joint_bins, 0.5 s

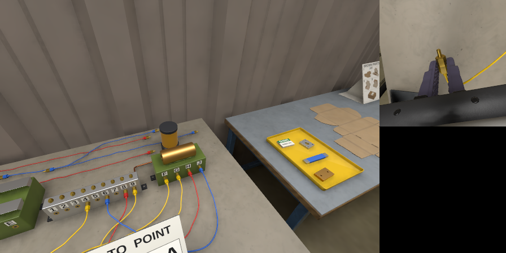R joints -115 109 104 92 -108 -77 -84, 422 524 121, -1 2 -100, 93 37 0, 15. Torso joints 675. Base. Camera 250 -33 630, 74 -30 -61, -37 -93 0

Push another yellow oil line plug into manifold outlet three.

132 129 120 159 133 131 165 0 129 128 128 128
